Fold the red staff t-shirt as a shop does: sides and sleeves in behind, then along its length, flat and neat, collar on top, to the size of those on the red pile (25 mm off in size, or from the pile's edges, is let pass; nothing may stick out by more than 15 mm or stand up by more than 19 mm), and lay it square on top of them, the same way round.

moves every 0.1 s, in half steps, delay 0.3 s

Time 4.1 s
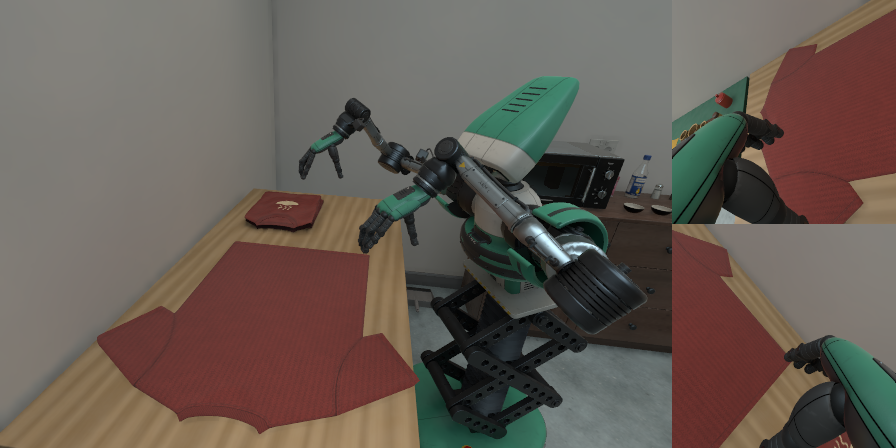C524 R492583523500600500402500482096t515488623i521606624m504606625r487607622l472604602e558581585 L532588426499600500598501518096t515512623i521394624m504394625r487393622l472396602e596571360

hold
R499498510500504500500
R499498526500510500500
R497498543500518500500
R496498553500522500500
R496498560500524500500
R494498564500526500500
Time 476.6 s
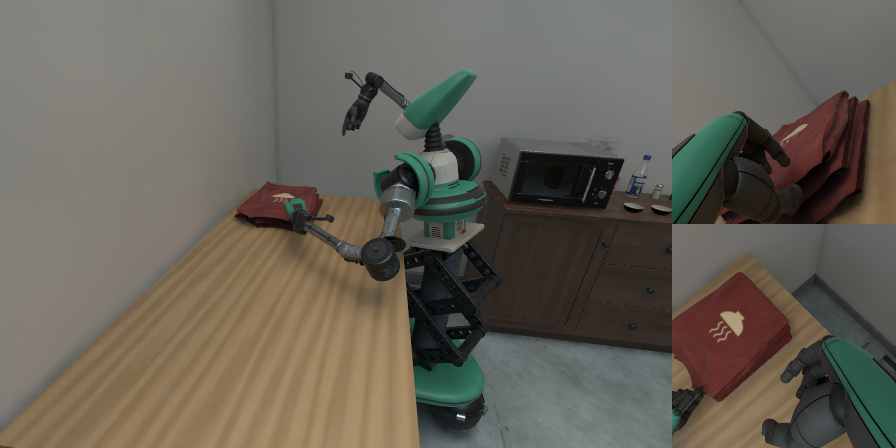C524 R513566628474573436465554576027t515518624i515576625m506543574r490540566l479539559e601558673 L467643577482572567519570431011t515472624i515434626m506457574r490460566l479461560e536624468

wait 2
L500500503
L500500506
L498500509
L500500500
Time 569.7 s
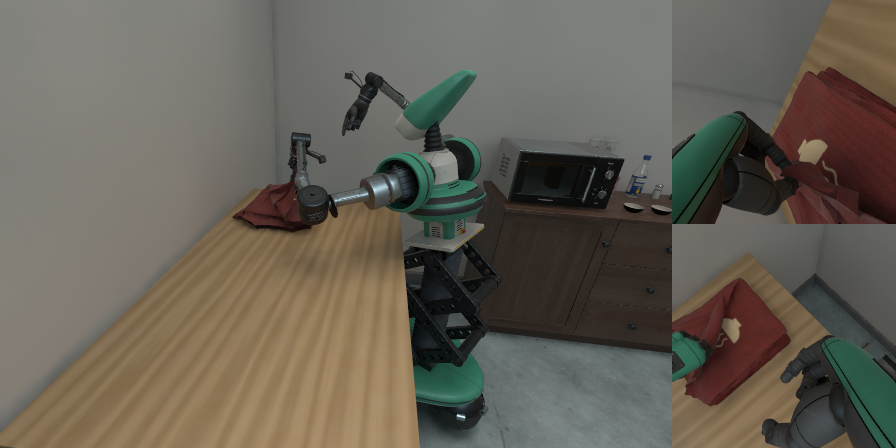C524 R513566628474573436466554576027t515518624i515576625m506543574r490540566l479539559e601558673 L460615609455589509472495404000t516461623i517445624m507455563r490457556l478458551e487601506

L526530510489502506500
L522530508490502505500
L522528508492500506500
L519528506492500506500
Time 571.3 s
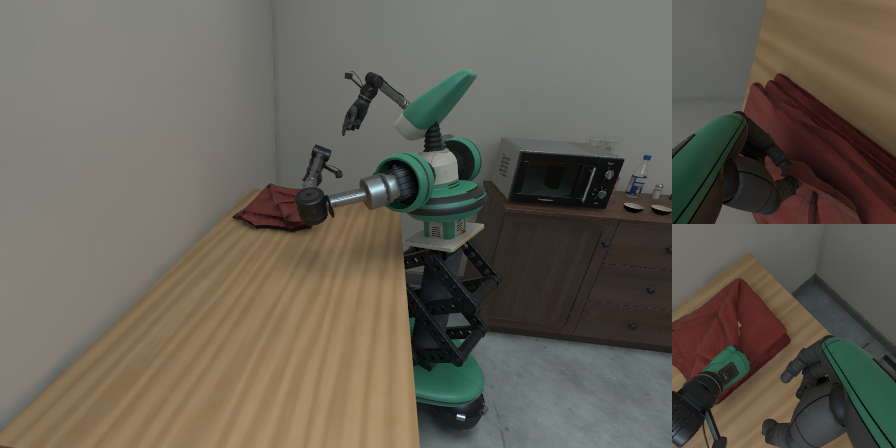C524 R513566628474573436466554576027t515518624i515576625m506543574r490540566l479539559e601558673 L472632613446584492473474407000t516461623i517445624m507455563r490457556l478458551e485606515

hold
L503504500t501490496
L503508500t500495498i501505498m500501503r500502502l500501501
L503510500t499506500i499494500m500501504r500504505l501502505
L503506500t499506501i499494501m499501510r500501506
Lt499513501i498487501r500501505l501501507
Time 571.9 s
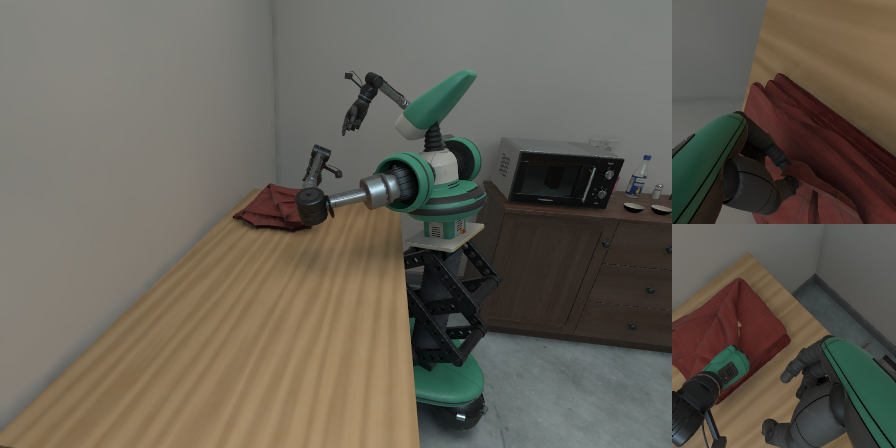C524 R513566628474573436466554576027t515518624i515576625m506543574r490540566l479539559e601558673 L472632613446584492473474407000t516461623i517445624m507455563r490457556l478458551e485606515

L504498498t500507501i499494501r500500503
L507496498t500509501i499492501m500500502r500500502
L513494498t500507500i500493500m500500502r500500502
L517488499m500500501r500500502
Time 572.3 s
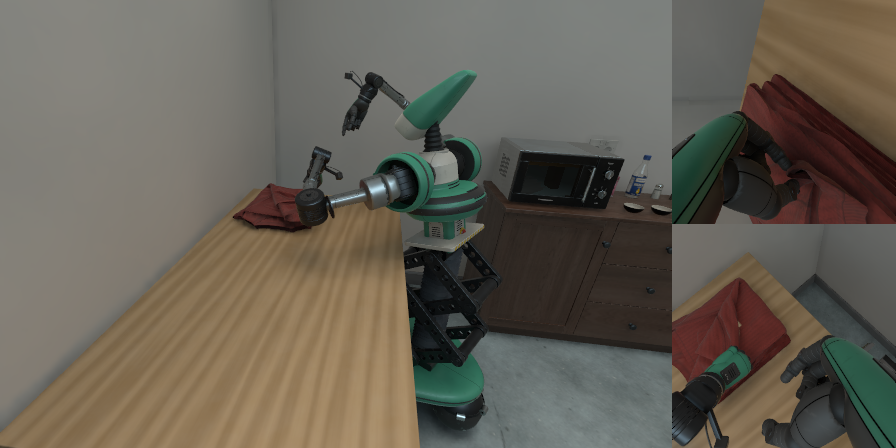C524 R513566628474573436466554576027t515518624i515576625m506543574r490540566l479539559e601558673 L473634613446584492473474407005t515467624i516438625m506457571r490459562l479460556e485606515

L518480497t500504500i500496500r500500502
L518474497
L515468498r500500501
L508468494503498497500
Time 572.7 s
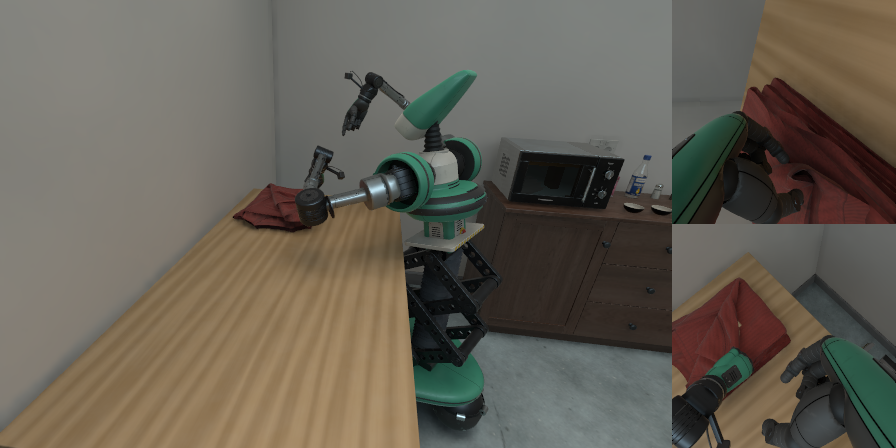C524 R513566628474573436466554576027t515518624i515576625m506543574r490540566l479539559e601558673 L475633613446584492473474407019t515477624i515429625m506456574r490460565l479460559e485606515

L498468490505494491500
L492468485506492487500
L489464485506492487500
L487464481508490485500
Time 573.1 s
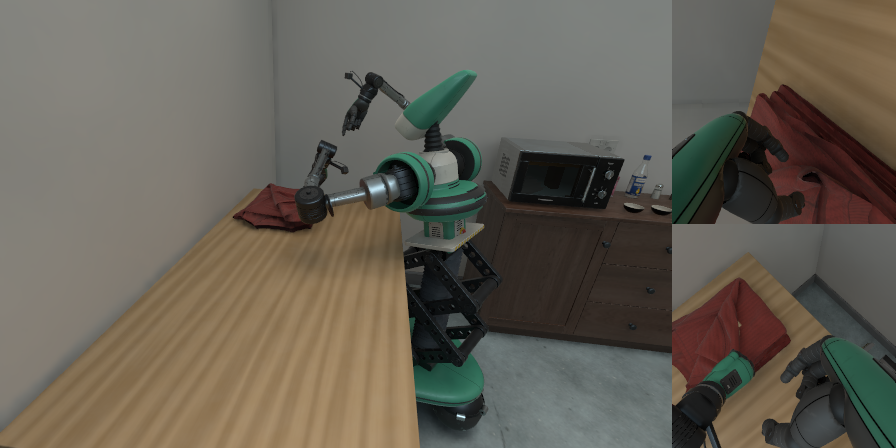C524 R513566628474573436466554576027t515518624i515576625m506543574r490540566l479539559e601558673 L478627612446584493473475407022t515479624i515428626m506456574r490460566l479460559e485604516

L486464480509490484500
L481468476509488484500
L478472473509486484500
L471474469509484484500
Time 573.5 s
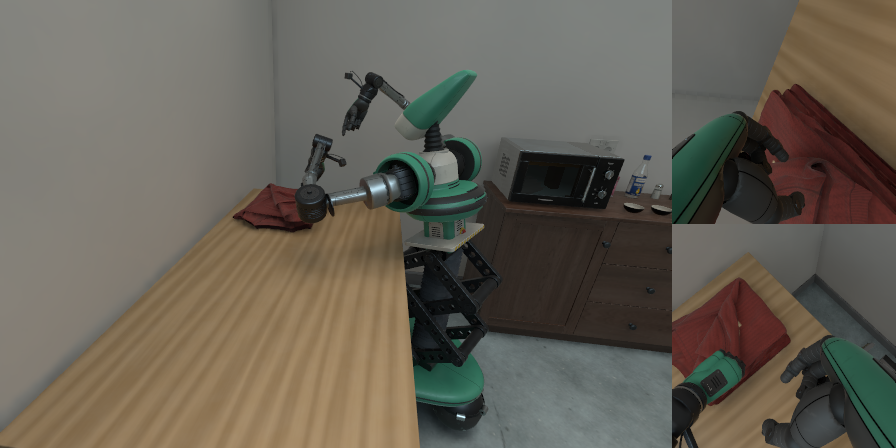C524 R513566628474573436466554576027t515518624i515576625m506543574r490540566l479539559e601558673 L476620609455589494476482405022t515479624i515428626m506456574r490460566l479460559e485602512

L468474467512484484500
L462476464513484485500
L458478460513482485500
L452480461513480485500
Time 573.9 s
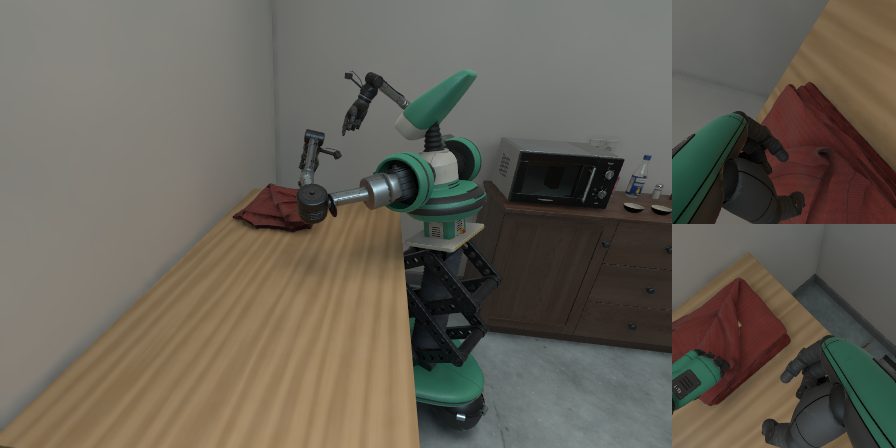C524 R513566628474573436466554576027t515518624i515576625m506543574r490540566l479539559e601558673 L472614604466594497484491402022t515479624i515428626m506456574r490460566l479460559e486600506

L450482459515480486500
L449486461515480489500
L449488461515480489500
L449492464515480489500
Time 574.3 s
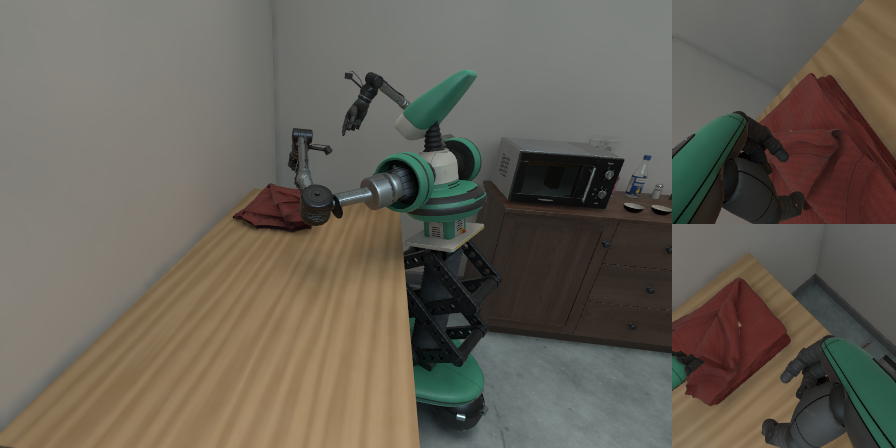C524 R513566628474573436465554576027t515518624i515576625m506543574r490540566l479539559e601558673 L464610596476597502496501400022t515479624i515428626m506456574r490460566l479460559e490597497

L452494466516482490500
L454498470515482492500
L456500472517482493500
L457504476517484493500
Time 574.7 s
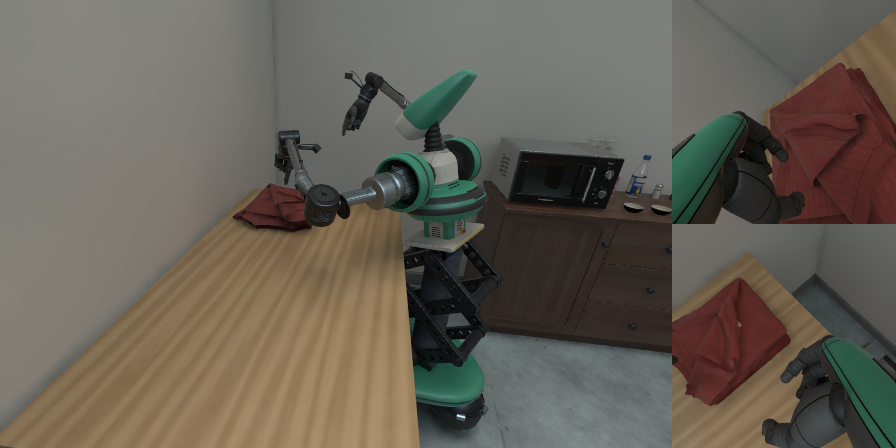C524 R513566628474573436465554576027t515518624i515576625m506543574r490540566l479539559e601558673 L454608588483598510511512401022t515479624i515428626m506456574r490460566l479460559e494594489

L459506477515486495500
L462508480514488493500
L465508483512488495500
L468508485511490496500
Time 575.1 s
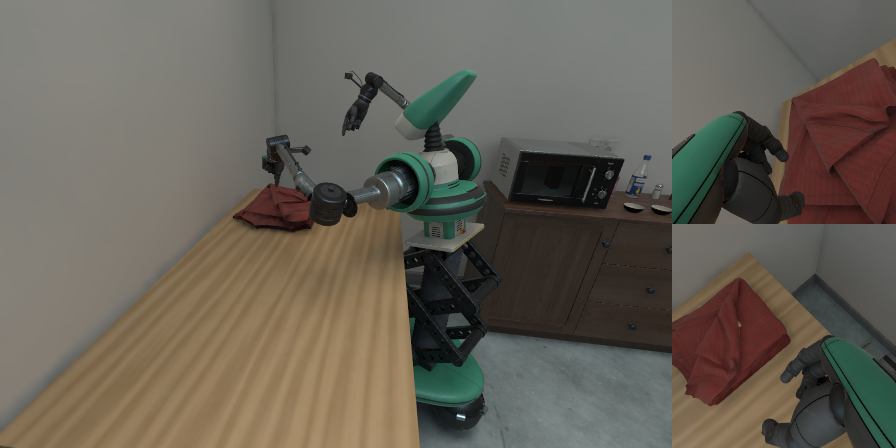C524 R513566628474573436465554576027t515518624i515576625m506543574r490540566l479539559e601558673 L444608583487597519523522405022t515479624i515428626m506456574r490460566l479460559e498590483

L474506488508490497500
L485504492505494497500
L494502498
hold
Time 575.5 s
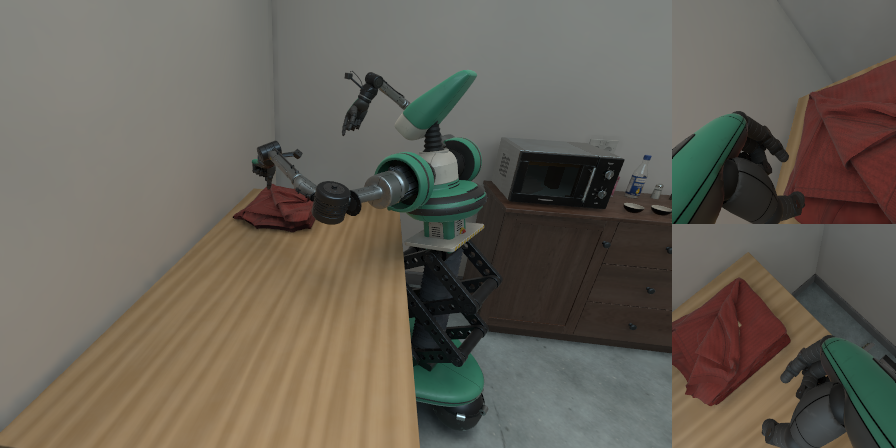C524 R513566628474573436466554576027t515518624i515576625m506543574r490540566l479539559e601558673 L437609579488596527532529410022t515479624i515428626m506456574r490460566l479460559e500588481

hold
L493502496502500501500
L484508494504502501500
L475512492506502502500
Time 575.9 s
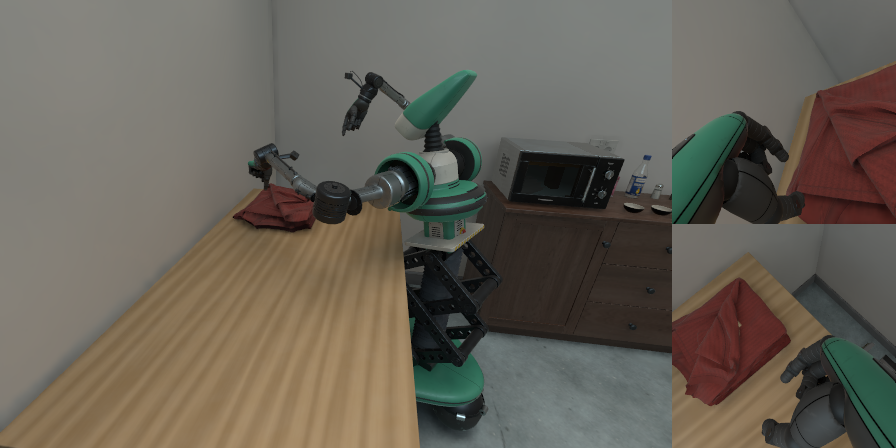C524 R513566628474573436466554576027t515518624i515576625m506543574r490540566l479539559e601558673 L435610578489595529534531411022t515479624i515428626m506456574r490460566l479460559e501588480

L474514493507502504500
L471516493509502502500
L468518494509502502500
L466520494509502502500
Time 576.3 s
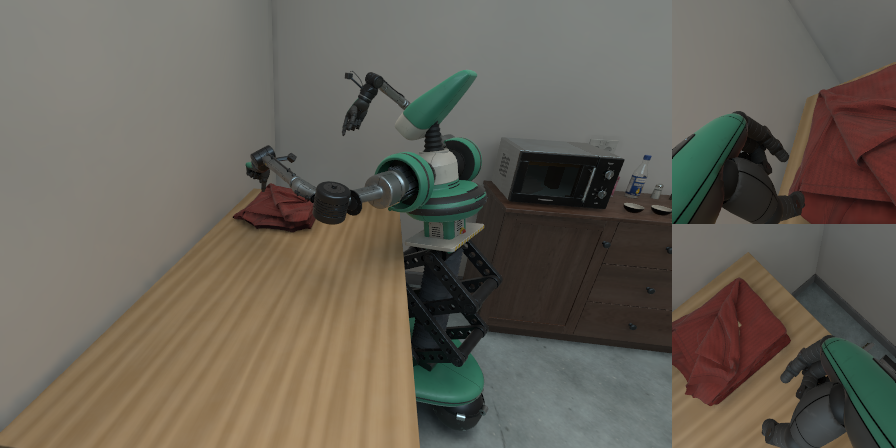C524 R513566628474573436466554576027t515518624i515576625m506543574r490540566l479539559e601558673 L432612577488594531533533412022t515479624i515428626m506456574r490460566l479460559e500588481

L464522492507502504500
L466526494509502505500
L467526495510502504500
L466526497510502504500
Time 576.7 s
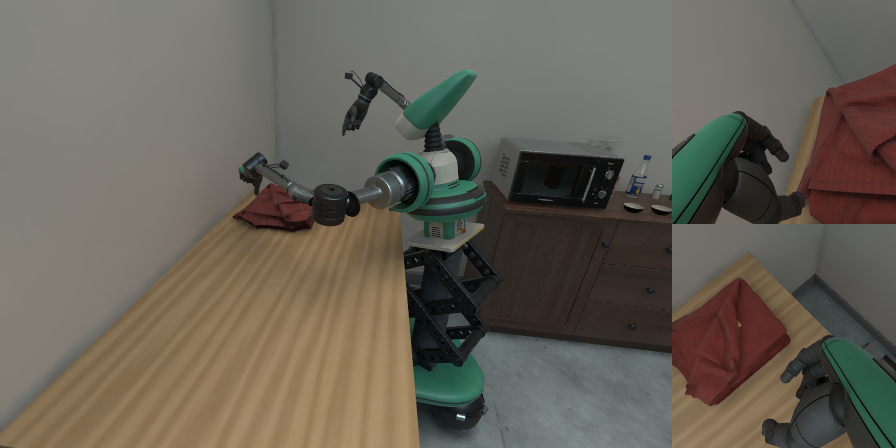C524 R513566628474573436466554576027t515518624i515576625m506543574r490540566l479539559e601558673 L426615576487592537531539413022t515479624i515428626m506456574r490460566l479460559e499591482

L464528498510504504500e487522521
L466530499512506505500
L469528502512506505500
L470530503510506504500
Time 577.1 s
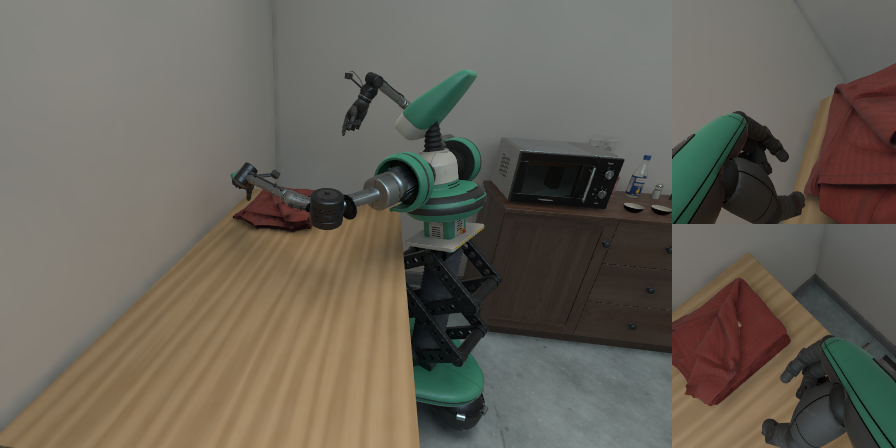C524 R513566628474573436466554576027t515518624i515576625m506543574r490540566l479539559e601558673 L418621575486589543529545416022t515479624i515428626m506456574r490460566l479460559e497595485

L470530503510508504500
L470528503511508502500
L473528503510506504500
L478526504509506502500
